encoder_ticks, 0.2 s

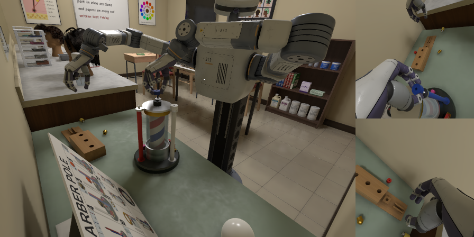R joints 121 63 -117 93 85 -57 32, 621 -381 223, 0 0 -100, 100 0 0, 34, tips 15 22 124, 24 71 125, 6 71 125, -10 40 66, -21 39 60. L joints 114 27 -96 110 88 -59 43, 483 -39 263, 0 -1 -100, -70 72 0, 17, tips 15 -29 124, 24 -61 126, 6 -61 125, -10 -43 56, -22 -42 51. Torso joints 575. Base. Camera 932 446 470, -69 -58 -44, -66 75 5
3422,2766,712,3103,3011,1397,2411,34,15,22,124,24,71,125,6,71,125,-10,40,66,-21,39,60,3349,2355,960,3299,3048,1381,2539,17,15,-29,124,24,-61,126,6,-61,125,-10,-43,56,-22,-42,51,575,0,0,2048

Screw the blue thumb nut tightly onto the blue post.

3422,2766,712,3103,3011,1396,2411,34,14,23,124,24,71,125,6,71,125,-10,40,66,-21,39,60,3346,2357,959,3304,3044,1382,2543,2,16,-44,120,23,-54,123,6,-55,122,-11,-42,57,-21,-41,51,575,0,0,2048
